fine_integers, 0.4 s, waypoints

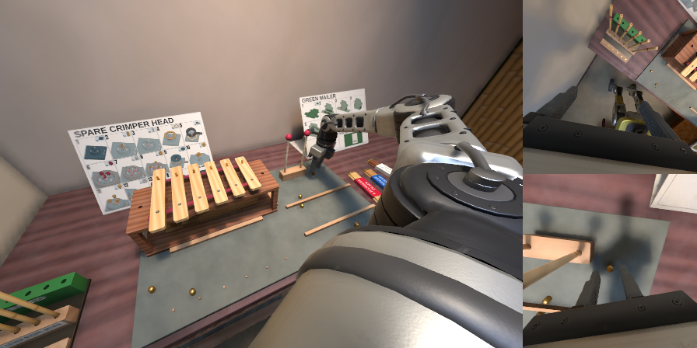R 348 -654 56, 10 -1 -100, -5 -100 0, 36. L 371 291 454, 0 0 -100, 0 -100 0, 110. Base. Head -46 40. Camera 99 -61 522, 53 -55 -64, -72 -70 0
34780,-65353,5626,31308,-711,1549,3574,37087,29095,45392,31409,-11,19,11000,0,0,0,-7995,7003

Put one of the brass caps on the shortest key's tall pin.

34757,-65253,2928,31315,-574,1549,3574,37091,29098,45394,31411,-10,23,11000,-21,-7,2,-7980,7000
